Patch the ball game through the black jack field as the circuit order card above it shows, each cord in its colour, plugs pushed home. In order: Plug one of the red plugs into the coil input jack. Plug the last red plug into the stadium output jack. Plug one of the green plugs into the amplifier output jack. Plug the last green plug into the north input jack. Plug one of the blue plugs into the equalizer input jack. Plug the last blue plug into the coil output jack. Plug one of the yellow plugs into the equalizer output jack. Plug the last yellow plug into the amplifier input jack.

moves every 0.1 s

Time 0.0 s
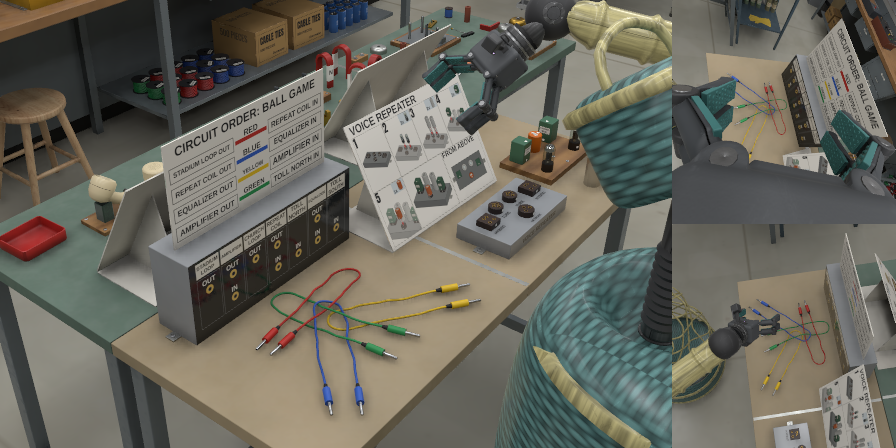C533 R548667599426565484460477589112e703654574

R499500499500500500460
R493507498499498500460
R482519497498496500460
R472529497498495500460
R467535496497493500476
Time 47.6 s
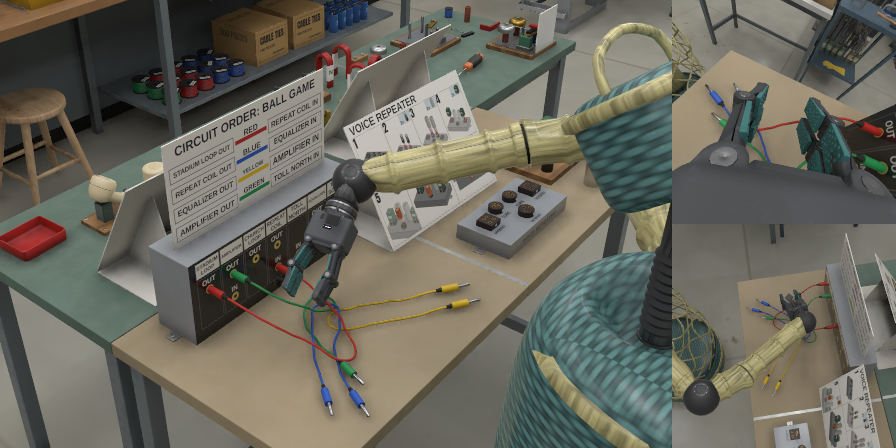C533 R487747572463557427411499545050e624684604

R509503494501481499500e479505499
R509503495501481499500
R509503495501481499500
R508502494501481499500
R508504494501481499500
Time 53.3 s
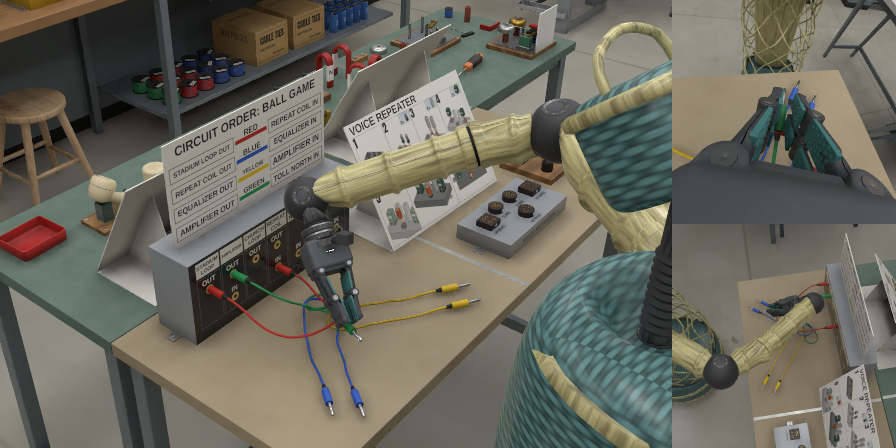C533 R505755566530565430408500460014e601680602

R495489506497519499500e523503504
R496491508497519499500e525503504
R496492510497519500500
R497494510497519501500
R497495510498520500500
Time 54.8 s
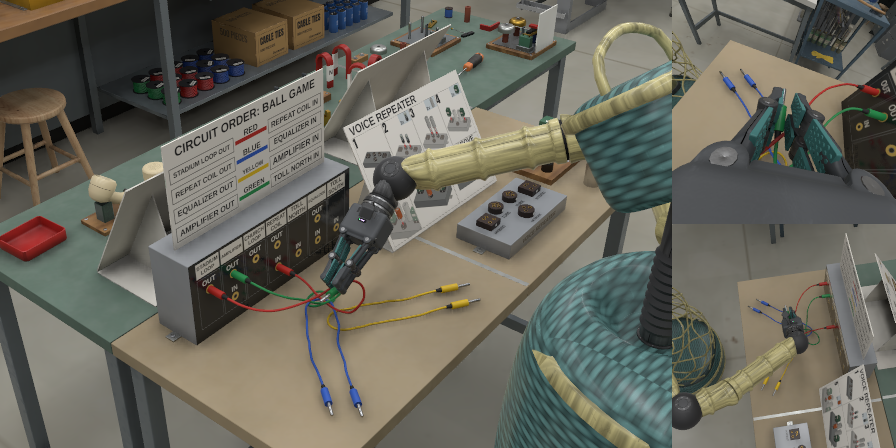C533 R500749584448556436422500563014e643681603

R499500513499520501500e524499496
R499499513499520501500
R499499513500519501500
R499500514500519501500
R499500514500519501500
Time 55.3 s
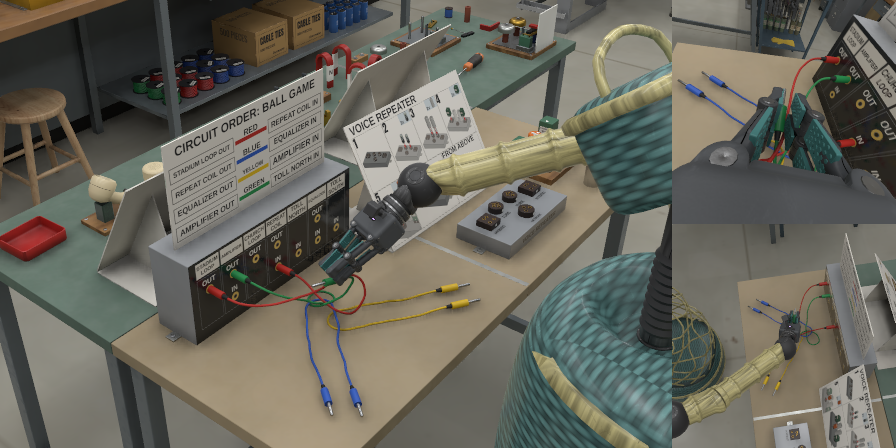C533 R500749592427554458450500586014e654679601

R500500514500520501500
R499500513500520501500
R499499513500519501500
R498500513500519501500
R498500513500519501500
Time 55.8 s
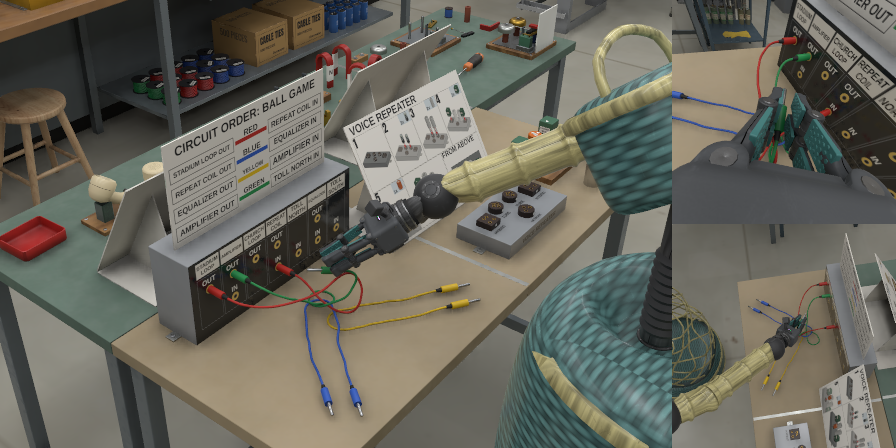C533 R499749600415552487484500599014e656667599

R499500513501519501500
R500500514501519500500e467445492
R500500515500520500500e459444490
R499500514500520499500e454447488
R499500514501520498500e452452487
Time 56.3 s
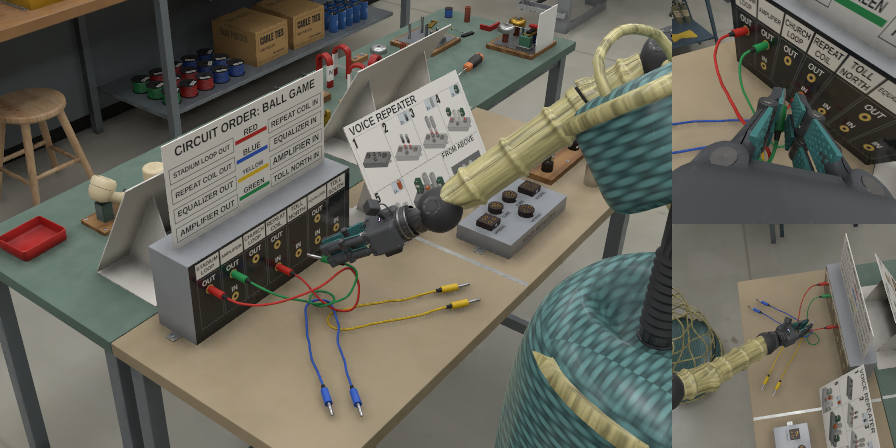C533 R499749607415550517520500598014e640642595

R499500514500520497500e451457485
R500500514499519496500e449460482
R500501514498519494500e446460478
R499501513497519493500e444461475
R498501513495517491500e442462470
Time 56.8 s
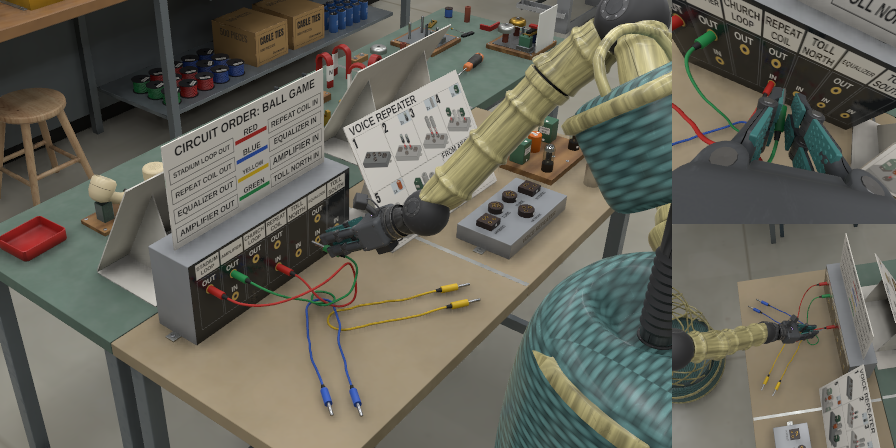C533 R500749616430557543553500585014e615622586

R498504512494515490500e442467468
R496516511494512492500e446485478
R493529510496509495500
R490535510498505497500
R489531509
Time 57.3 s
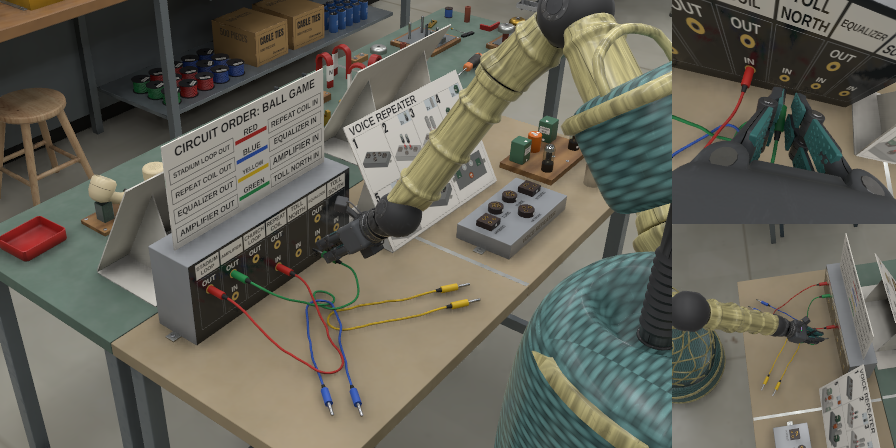C533 R497760622447568550568500573014e591618579

R490517507
R490505505
R492499504
R494500503
hold
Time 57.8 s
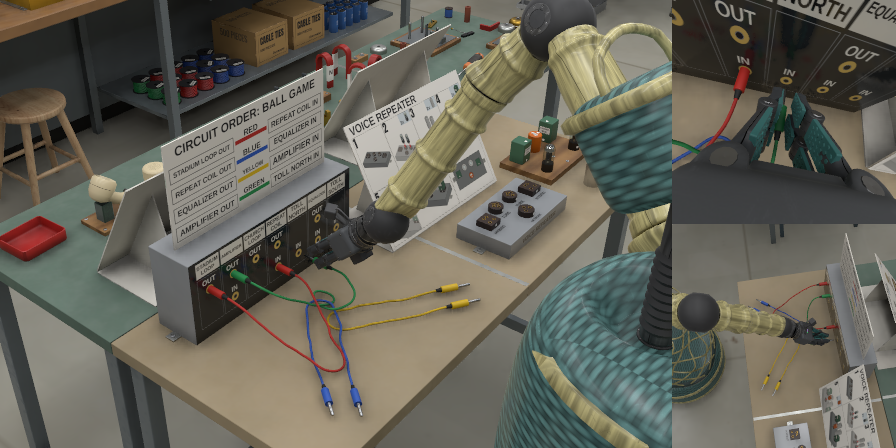C533 R493765626447568550568500573014e587623580

hold
hold
hold
hold
hold
R497500502499500499500
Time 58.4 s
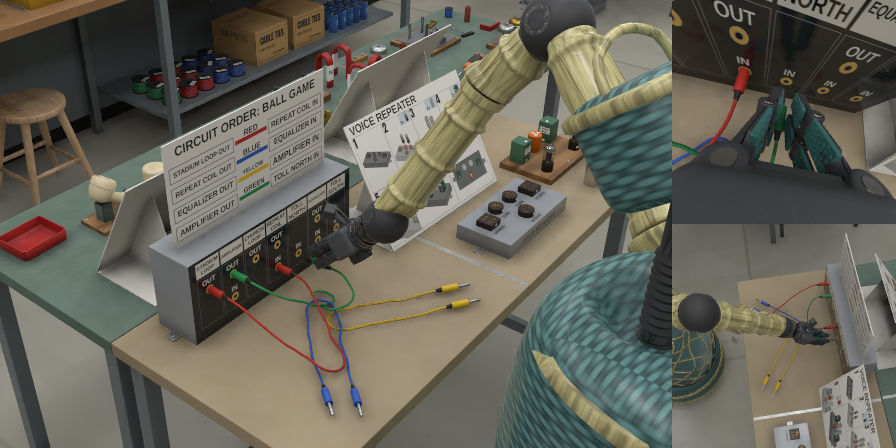C533 R492765626447568550568500573014e586624581

R494500504499499499500
R494500505499499499500
R495500504
R496499503
R496499503e493500497
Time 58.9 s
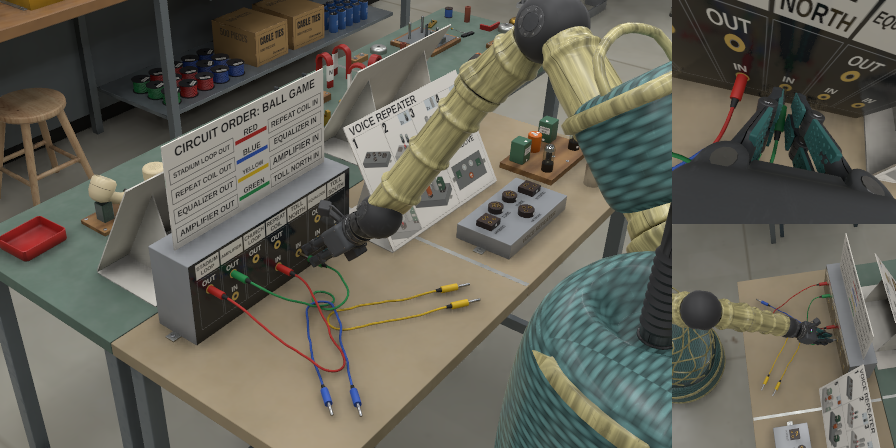C533 R490765628447570548568500574014e584624580

R495500503e493500497
R495500503e495501498
Re498501500
hold
hold
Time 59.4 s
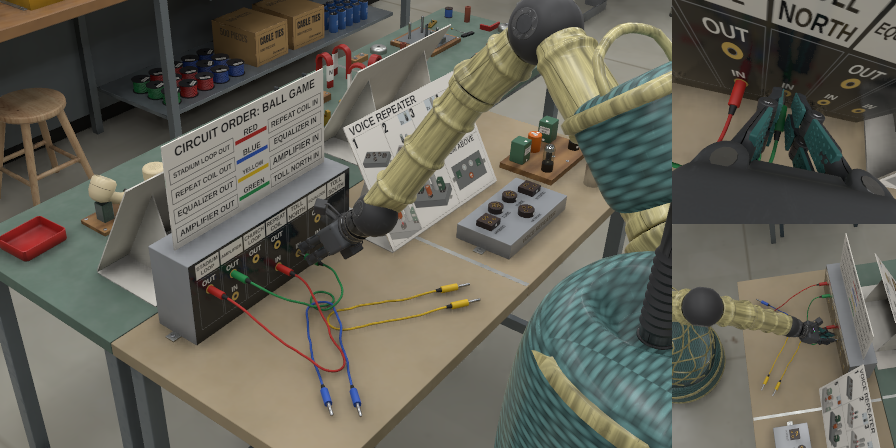C533 R488765629447570548568500574014e582624579

hold
R499500501503500503500
R498500502507499507500
R498500501510497511500
R498499502511497513500
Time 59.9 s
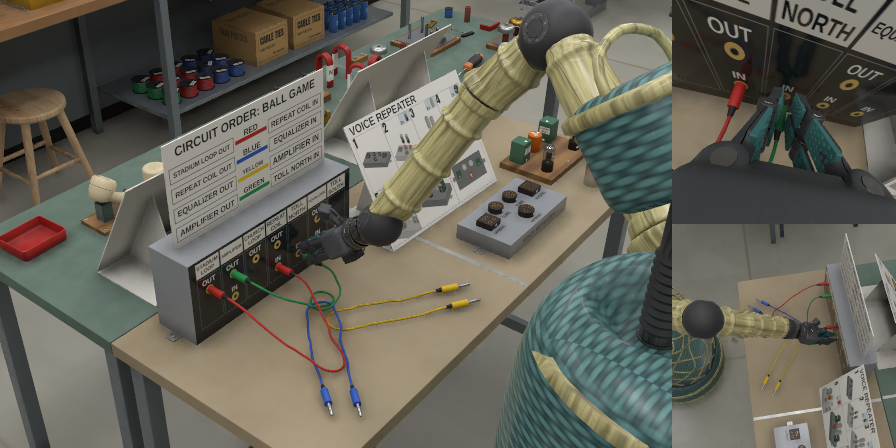C533 R488765629441561553567499575014e589631585

R498499502511497514500
R498500501511497514500
R497499502510498511500
R494499505507498508500
R490499508
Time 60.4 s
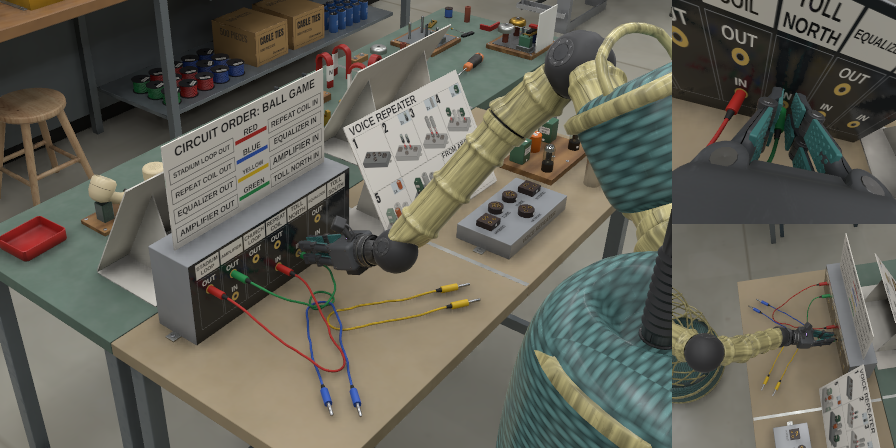C533 R488765630429539558563500577014e602647596

R488499509e494508501
R489499508e491503499
Re495504500
R493499505
hold
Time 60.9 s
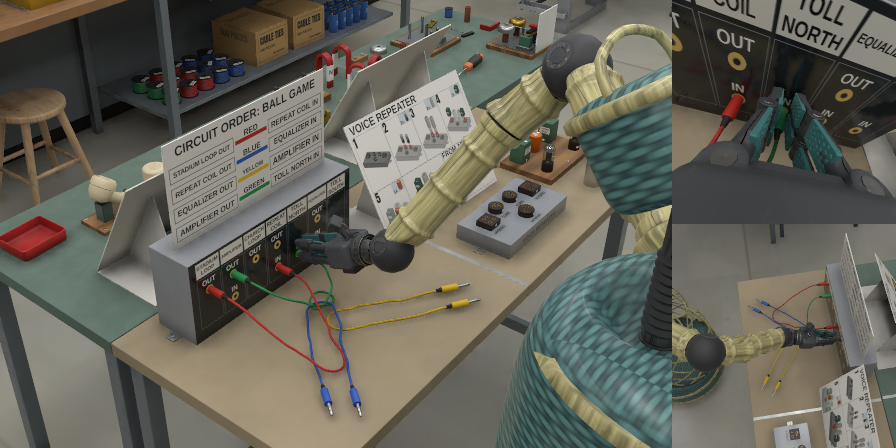C533 R486765631428538558563500577014e601648595

hold
R497500502
R501500499
R501500498
hold
